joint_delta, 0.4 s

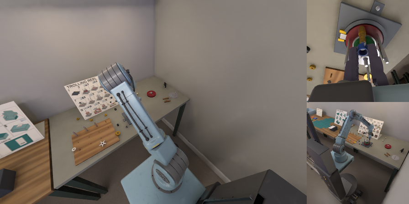R joints -11 44 -32 100 18 53 9, 582 -93 903, 0 0 -100, -86 -51 0, 15. Torso joints 521. Base. Camera 5 135 1512, 57 -44 -70, -61 -79 0

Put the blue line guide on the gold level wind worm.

R502503502500503496499485
